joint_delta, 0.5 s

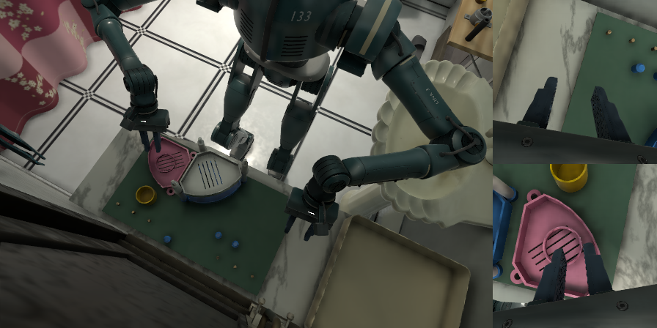R joints 53 60 -65 123 -126 69 38, 456 -201 93, 44 20 -88, 40 -92 -1, 21. L joints 72 62 -73 117 -122 80 60, 498 272 155, 47 4 -88, 9 -100 0, 40. Torso joints 370. Base. Camera 655 178 899, -33 -13 -94, -45 89 3

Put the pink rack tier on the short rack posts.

R457544490471493422448500 L500500500500500501500500 B500500500
